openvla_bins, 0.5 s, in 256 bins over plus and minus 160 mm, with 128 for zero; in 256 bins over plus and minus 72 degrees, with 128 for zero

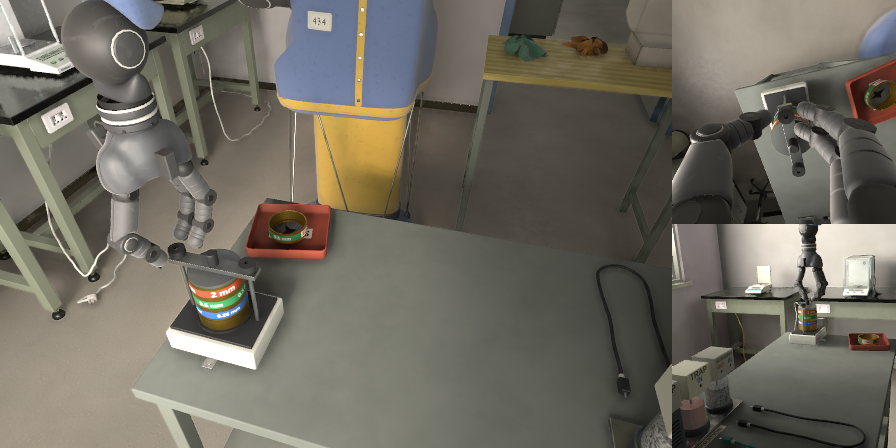R -221 25 615, 2 77 64, 54 -54 64, 30, tips 0 -27 177, 15 26 178, -15 25 178. Base. Camera 580, -1 -77 -63

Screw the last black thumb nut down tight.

130 130 130 126 52 66 35 128 133 129 128 125 129 128 125 129 128 128 128
